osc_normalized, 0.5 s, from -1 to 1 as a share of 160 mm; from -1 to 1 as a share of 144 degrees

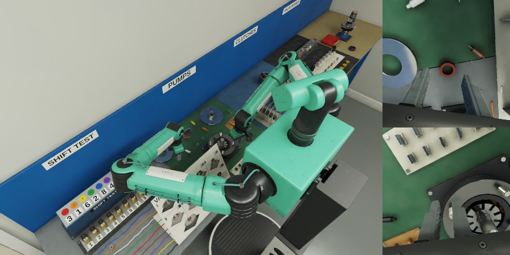R 382 -187 107, 0 0 -100, 25 97 0, 16. L 546 133 140, 0 0 -100, -94 34 0, 45. Base. Camera -68 572 1273, 47 -42 -77, -69 -73 -2

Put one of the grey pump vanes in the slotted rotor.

[-0.377, -0.201, -0.184, 0.003, -0.001, 0.101, 0.71, 0.000, 0.000, 0.000, 0.000, 0.000, 0.000, 0.17, 0.000, 0.000, 0.000]
